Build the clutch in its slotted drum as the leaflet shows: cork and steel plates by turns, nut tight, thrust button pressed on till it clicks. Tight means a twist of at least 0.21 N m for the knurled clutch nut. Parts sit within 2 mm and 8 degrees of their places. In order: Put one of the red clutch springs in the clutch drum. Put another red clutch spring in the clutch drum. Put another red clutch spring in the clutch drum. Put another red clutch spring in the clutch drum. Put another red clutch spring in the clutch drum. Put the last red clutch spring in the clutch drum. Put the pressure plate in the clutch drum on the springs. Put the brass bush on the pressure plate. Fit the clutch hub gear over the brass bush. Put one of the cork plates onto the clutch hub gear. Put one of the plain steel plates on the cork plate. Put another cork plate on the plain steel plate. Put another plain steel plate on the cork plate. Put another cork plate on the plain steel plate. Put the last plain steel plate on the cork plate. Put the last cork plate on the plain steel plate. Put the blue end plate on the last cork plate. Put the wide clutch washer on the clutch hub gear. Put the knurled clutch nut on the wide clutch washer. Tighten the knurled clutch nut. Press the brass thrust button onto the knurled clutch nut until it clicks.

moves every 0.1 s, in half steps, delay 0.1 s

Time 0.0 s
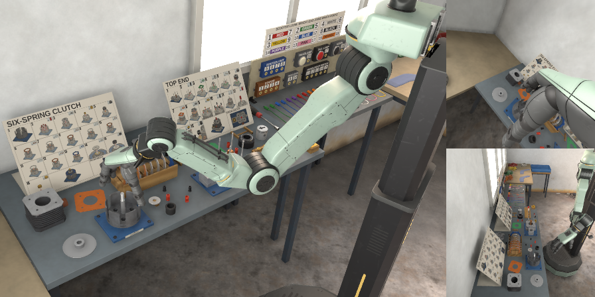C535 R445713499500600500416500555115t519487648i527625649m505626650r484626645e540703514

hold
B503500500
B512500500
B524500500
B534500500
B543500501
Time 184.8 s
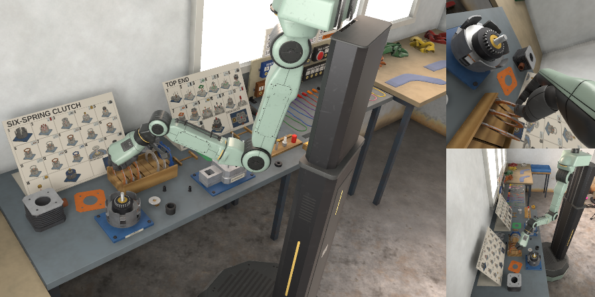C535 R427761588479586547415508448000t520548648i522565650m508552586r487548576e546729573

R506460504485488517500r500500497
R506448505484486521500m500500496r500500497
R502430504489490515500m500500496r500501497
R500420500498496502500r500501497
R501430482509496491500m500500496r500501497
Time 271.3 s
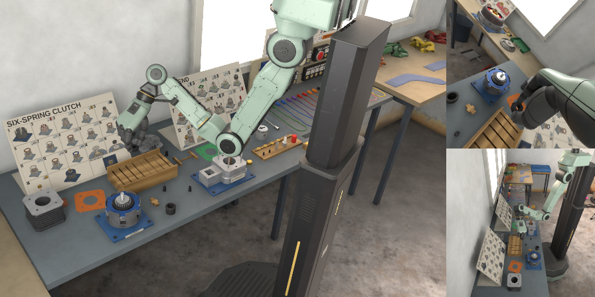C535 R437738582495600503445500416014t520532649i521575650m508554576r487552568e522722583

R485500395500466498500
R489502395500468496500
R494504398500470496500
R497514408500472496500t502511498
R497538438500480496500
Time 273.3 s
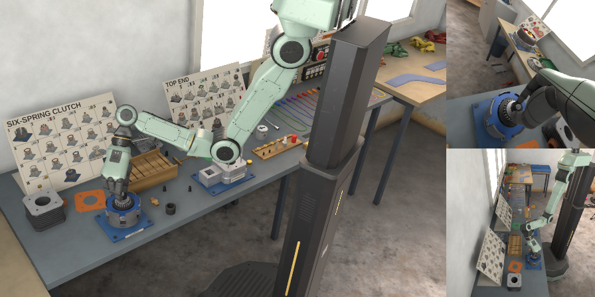C535 R434759547500600500480500402013t520532649i521575650m508554576r487552568e519721574

hold
R502506504500516500500t501515496i502486496
R502506504500536500500t501516496i502485496
R502506504500554500500
R502506504502568500500
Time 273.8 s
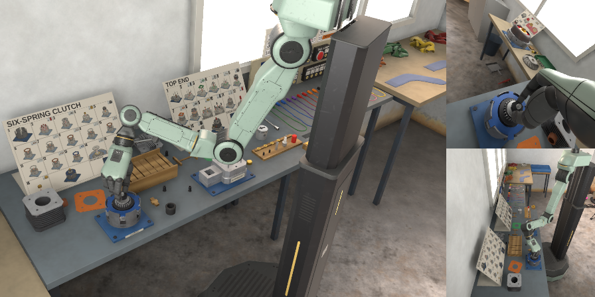C535 R434759547500600499467499405012t519533649i521576650m508554576r487552568e522723574

R502506504502574500500
R502506502500572500500
R502506502500560500500
R502506502502544500500
R502506502502524500500
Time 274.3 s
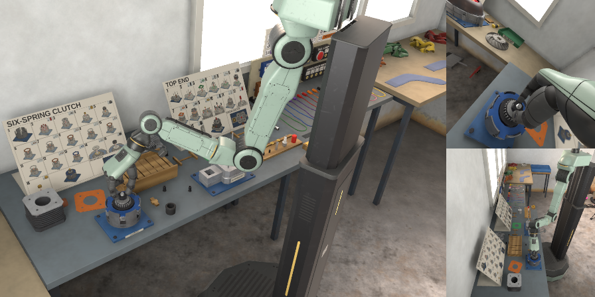C535 R434759548500600499416500446012t519534648i521576650m508554576r487552568e540728571

hold
hold
R500500500500500500500t503514496
hold
hold
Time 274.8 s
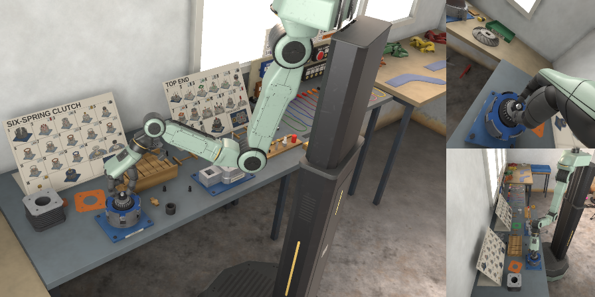C535 R434759548499600499412499452012t519533648i521576650m508554576r487552568e540728571

hold
R500500500500500500500
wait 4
Rt501507498i501493498
Rt500499500i500501500
hold
Ri500501500
Rt500499500
Ri500501500
Rt500495500i499506500m500500501r500499501
Rt501494500i499509499m500499506r500498505
Rt500496500i499507499m500499505r500497508
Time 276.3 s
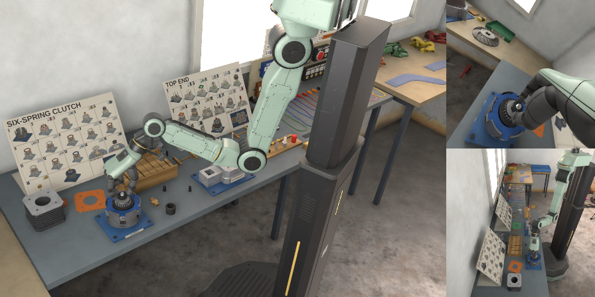C535 R434759548499600499412499452019t519529648i520581650m508554576r487552568e540728571

Rt500499500i499502500m500498509r500497508
Rt500502500m500499508r500499506
Rt500500501i500501500m500500507r500500504
R506504504498500504500t500496500i500504500m500500503r500500503
R517510509495500510500m500501502
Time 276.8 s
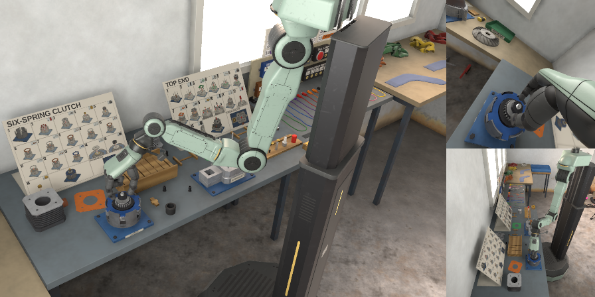C535 R434759548499600499412499452023t520526649i519586650m508552588r487549578e542728571

R518512523491492513500
R513508539491480515500
R510504543493472511500
R513504537496470504500
R518502527500468500500i501494499
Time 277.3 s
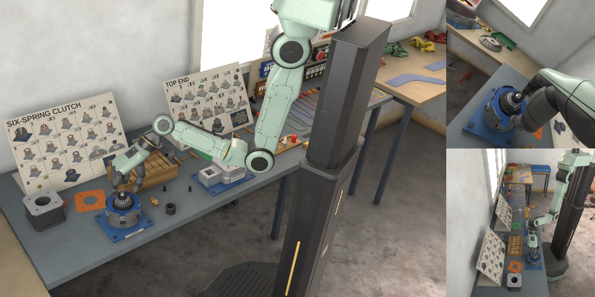C535 R437761556489599491422486439032t519522649i519594650m508553589r487548580e547729573

R525502516500468500500i501493499
R528502502500468498500i502491499
R525500490500468498500
R518502474500466498500
R502502472502466498500
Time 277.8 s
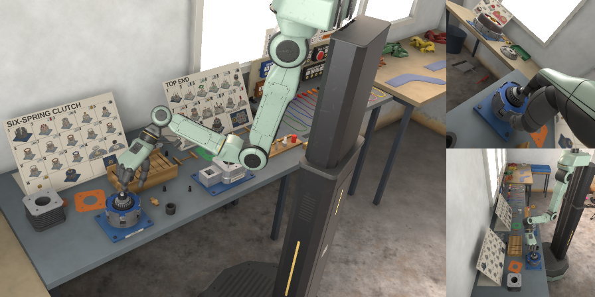C535 R443761558491599488443485420027t519522648i520584649m508553589r487548580e542728575

R488502473502466498500i500505501
R474502476500468498500i499508501
R464502483500470498500i498511502
R455500492502470500500i497513502
R450500504502470500500i496513501
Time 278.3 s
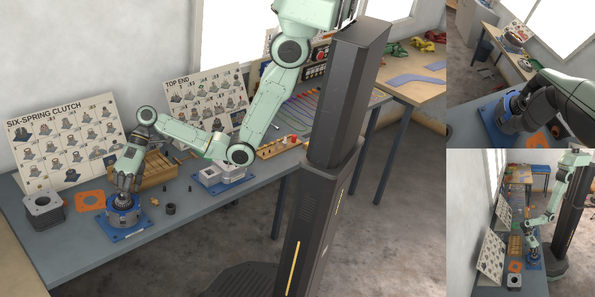C535 R440761552496599486471485405028t519522649i522587650m508553589r487548580e526724577

R453500518500470500500
R466500527500472500500i498499499
R482498530502472500500i499497500
R498496526502476500500i500495500
R510498525500486500500i501491500
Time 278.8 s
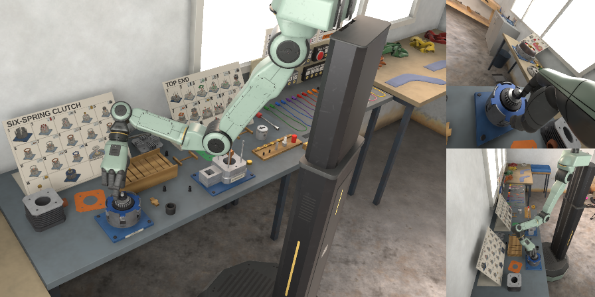C535 R430762557499599486496486401034t519522648i518599650m508553589r487548580e511718580

R524500522i502486499
R539500515i502483499
R546500500i502485499
R555502487i503484499
R544504474i501496500
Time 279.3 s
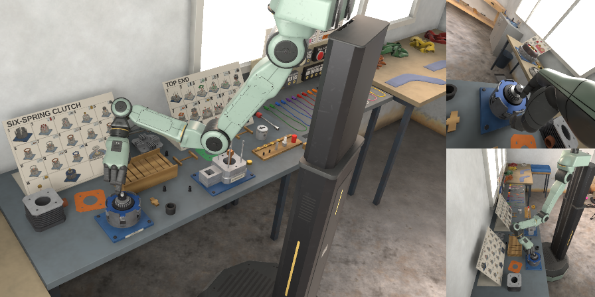C535 R433761561499599486499486401028t519522648i520586649m508553589r487548580e513718581

R515500467i500502500
R493502468i499505501
R482502473i499508501
R472502480500500500500i497512502
R463500489i496513501
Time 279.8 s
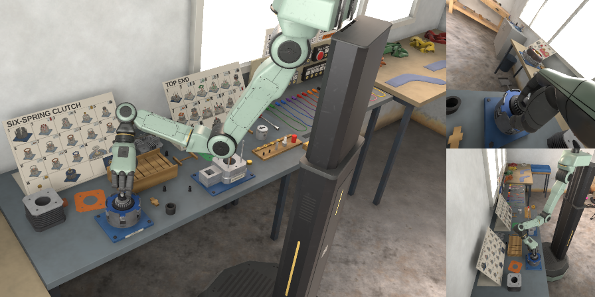C535 R439762554501599486503486401025t519522649i522580649m508553589r487548580e516720578

R460500501i496505500
R467502515
R480500526i499497500
R492498529i500496500
R504498528i500493499
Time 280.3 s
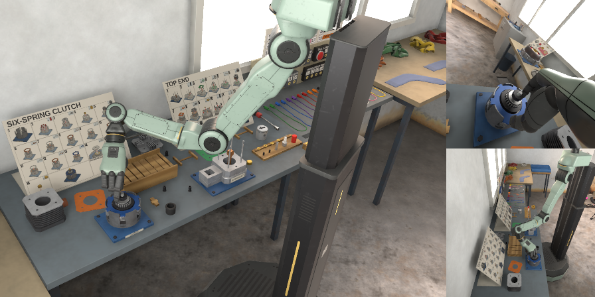C535 R430762555501599486503486401033t519522648i518597650m508553589r487548580e509716580

R514500527i501490499
R528500522i501487499
R539500515i501487499
R548500500i501489499
R547502484i500496500
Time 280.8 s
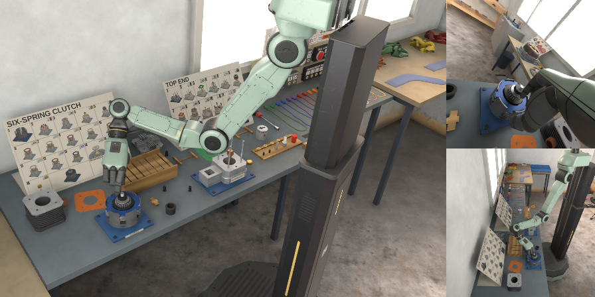C535 R433762561500599486500486401027t519522648i520585649m508553589r487548580e513719581

R526502474i500502501
R508502469i500503501
R494504470i499507501
R484502473i498511501
R474502478i497514502
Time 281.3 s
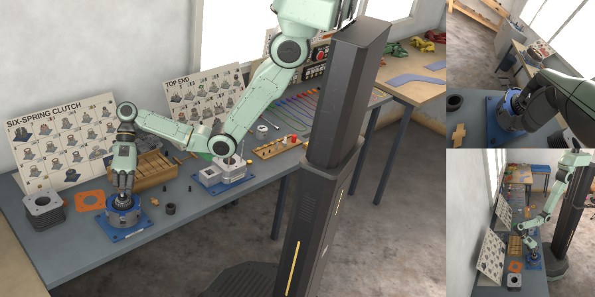C535 R439762556501599486503486401024t519522649i522578648m508553589r487548580e516720579

R461502483i496517502
R454502496i495517501
R461502513i496505499
R480500526i498501500
R494496529i500497500
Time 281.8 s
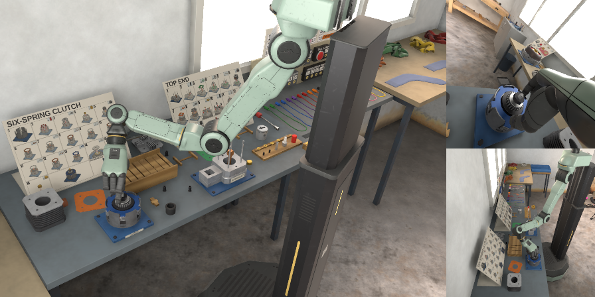C535 R430762554501599486503486401033t519522648i518597650m508553589r487548580e509716580

R504498528i501493500
R514502525i502488500
R526502522i502484499
R539502517i503481499
R548502504i503483499
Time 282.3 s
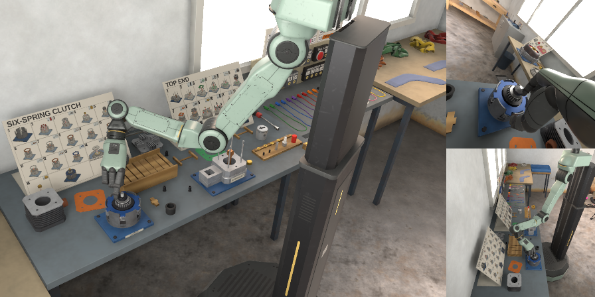C535 R431762560499599486500486401034t520522648i518599650m508553589r487548580e511718581

R553502488i503482499
R552504474i502490499
R519502466i500500501
R495504468i500503501
R482504473i499509501
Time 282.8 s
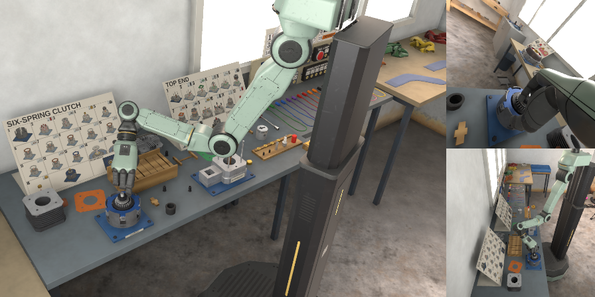C535 R439762556500599486502486401022t519522649i522575648m508553589r487548580e517720579

R472504480i497517502
R463504485i496522503
R459504491i494521502
Ri493516501
hold
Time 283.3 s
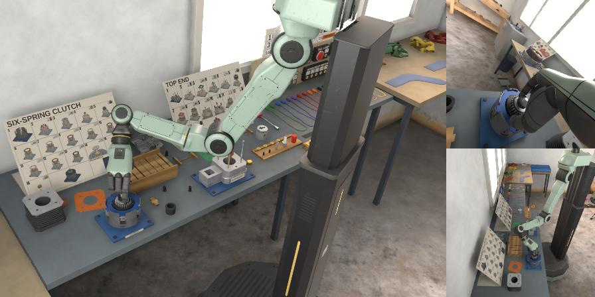C535 R435762552501599486504486401032t519522649i521594650m508553589r487548580e512718578

Ri499499500
Ri500495500
Ri501493500
Ri501493500
R498502498i501493500
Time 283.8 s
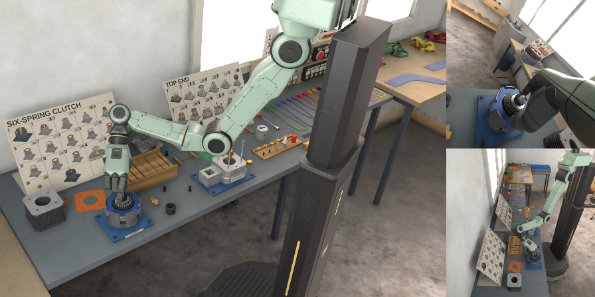C535 R433762552500599486502486401032t520522648i518595650m508553589r487548580e512718578

Ri501493500
Ri501493499
Ri501492499
hold
R496502504i501492499
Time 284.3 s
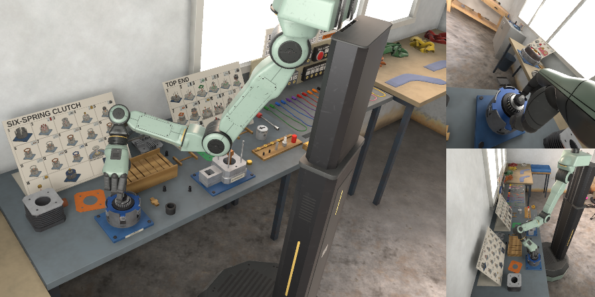C535 R433762552500599486502486401031t519522649i519592650m508553589r487548580e512718578

R489500513i501492499
R482500522i501491499
R484500529
R495500533i502489499
R511500533i502488499
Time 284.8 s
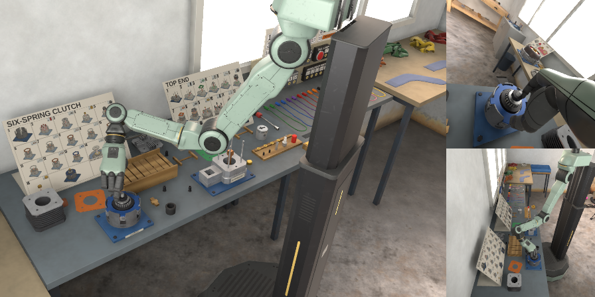C535 R430762556500599486502486401032t519522649i518594650m508553589r487548580e508716580

R524500528i503486499
R538502519i503482498
R551502510i504481498
R544502492
R524502480i500504501
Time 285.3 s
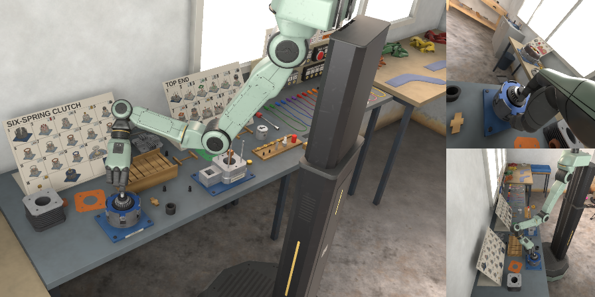C535 R436762561500599486501486401024t519522648i521579648m508553589r487548580e515719581

R508502473i498510501
R502502474i498512501
R492500473i497517503
R482500471i496522504
R468502477i495527504
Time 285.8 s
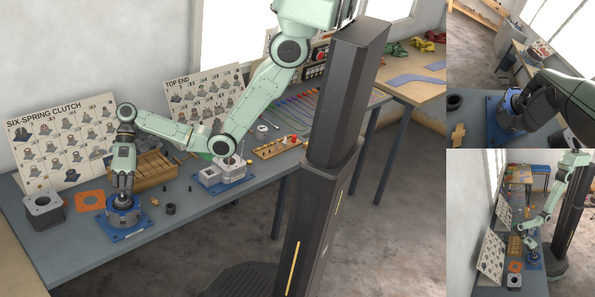C535 R439762555501599486503486401021t519522649i523572646m508553589r487548580e515720578

R455504486i494530503
R448504500i492531502
R447506512i491524500
R476504524i498499500
R498496530i502487500
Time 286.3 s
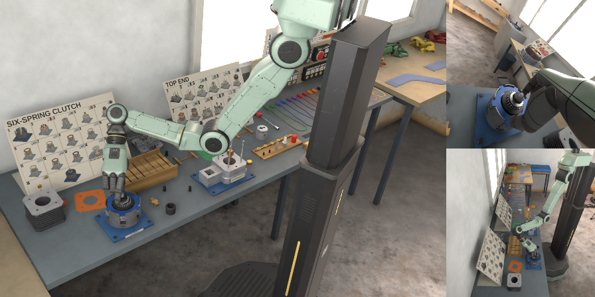C535 R430763554501599486503486401038t519522648i517606650m508553589r487548580e508716580

R514496529i502484500
R520500526i502486500
R534502527i503483499
R550502526i503481499
R562504501i503483499
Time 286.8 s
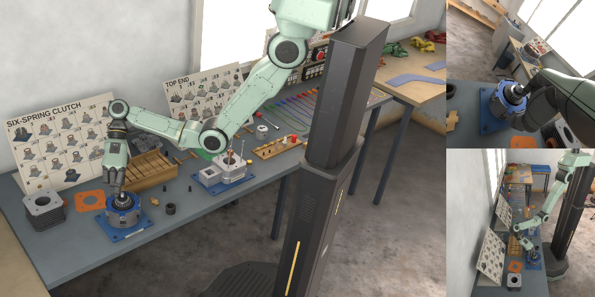C535 R431762561499599486500486401034t519522648i518598650m508553589r487548580e511717582

R552504476i502490499
R525502458i500501500
R502502454i499506501
R484502457i499507501
R473500466i499505501
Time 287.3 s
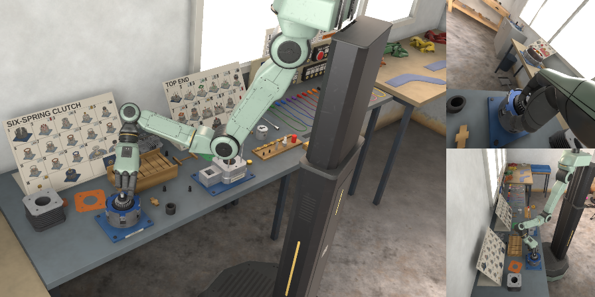C535 R440763554500599486502486401027t519522649i521585649m508553589r487548580e518721578

R462500479i498505500
R459500487502500500500t500503500i499499500
R477498490510500501500t500502500i500499500
R501494490516502501500t500506500i501494500m500500499r500500499
R513494489516500501500t500509499i501491499m500500496r500500497
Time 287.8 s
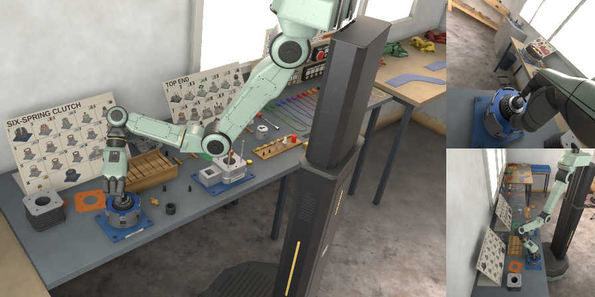C535 R433763549501600491502491400027t520524649i519589650m508553589r487548580e512718576

R511496491514500501500t500501500i500499500m500500501r500500501
R504498494508500501500t500501500i500499500r500500501
Rt500497501i499502501m500500503
hold
hold
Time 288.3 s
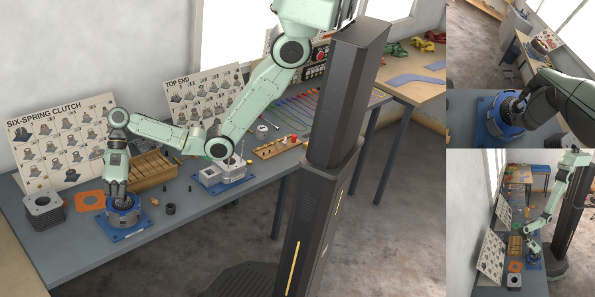C535 R434762547500600500502500400022t519527649i520585650m508552590r487548580e513719574

hold
Rt500501500
R500500502
hold
hold
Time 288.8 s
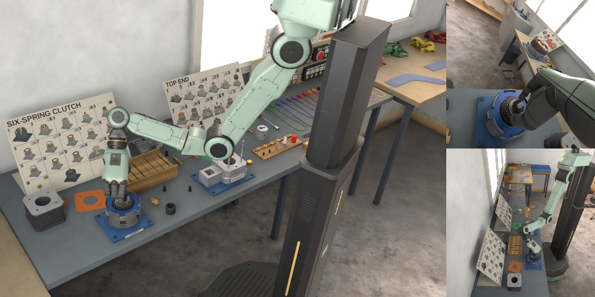C535 R434762548500600500502500400023t519527649i519586651m508552590r487548580e513719574

Rt500501500i500498500
R502500500502498500500
hold
R500500500500498500500i500498499
R500500500500496500500
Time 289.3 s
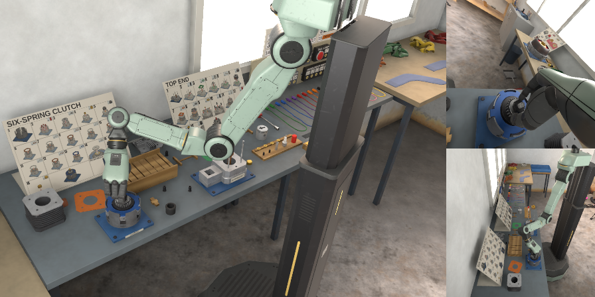C535 R435762548500600500504500400022t519528649i520585650m508552590r487548580e513719574

R500500500500496500500
R500500500500496500500t500501499
Ri500499500
Rt500502499
Rt500502500i500501500
Rt500504500
Rt500500501
Rt501505499i501493499m500500499r500500499
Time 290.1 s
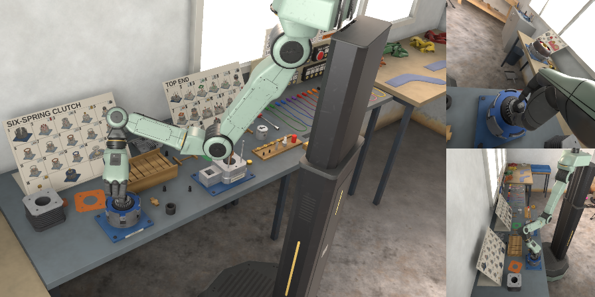C535 R435762548500600500506500400019t519530648i520585650m508553590r487548580e512718574

Rm500500497r500500498
Rt501505499i501493499r500500497
R500502500500504500500t500504499i500494499m500500497
R500502500500518500500t500505499i500494499m500500498r500501498
R500502502500534500500t501507499i501494499m500500498r500501498
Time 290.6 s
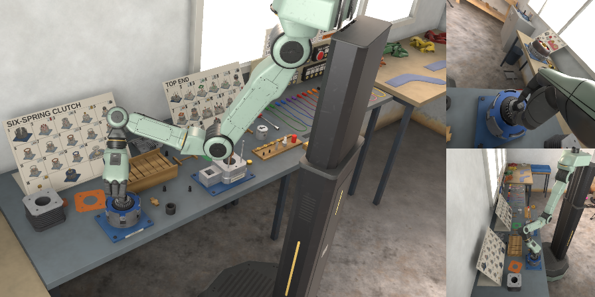C535 R435761548500600500500500400014t519533648i521578649m509553586r487549576e514719574

R500502502500556500500t501508499i501493499m500500498r500501498
R500504502500574500500t502509498i501492498m500500498r500500498
R500504502500582500500t502510498i501491498
R500504502500582500500t502512497i501489497m500500498r500500498
R500504502500576502500t502512497i501488497
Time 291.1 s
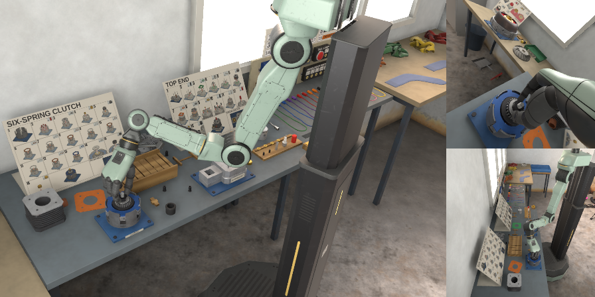C535 R435761548501600499438500421012t519534648i521578649m509553583r487549574e532726572

R500504502502572502500t503513497i502487497
R500504502502570500500t504514497m499500499
R500504502500566500500t505516496i502486496m499500498r500501499
R500504504502562502500
R500504504502556502500t506519495i501484495r500501498
